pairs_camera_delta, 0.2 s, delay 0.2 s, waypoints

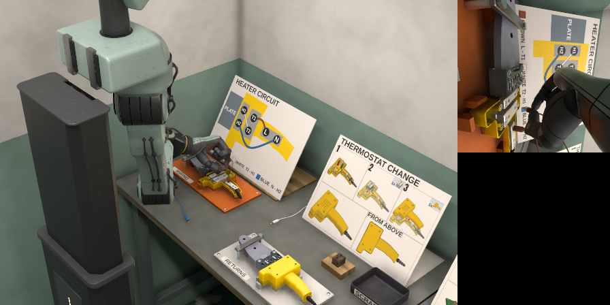R -3 53 2315, 72 68 9, 46 -58 67, 0, tips 22 44 129, 25 66 131, 8 54 76, -14 52 68. Camera 1396, -1 -84 -55

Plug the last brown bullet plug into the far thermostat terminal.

position x=+0 y=+5 z=+3 rotation rx=-0.3 ry=-0.8 rz=-1.3 grip=+1 thumb thumb_x=+1 thumb_y=+3 thumb_z=-1 index index_x=+1 index_y=-4 index_z=-2 middle middle_x=+0 middle_y=+0 middle_z=+1 ring ring_x=+0 ring_y=-1 ring_z=+1
